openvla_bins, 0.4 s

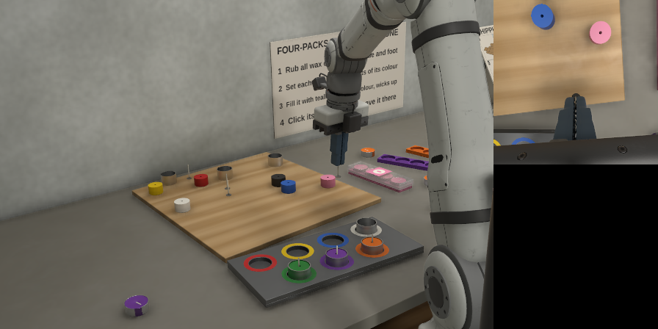R 195 -12 1193, 0 90 43, 85 -23 48, 2. Base. Camera 529, -6 -94 -35

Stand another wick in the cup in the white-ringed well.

146 161 63 128 128 128 9 128 128 128
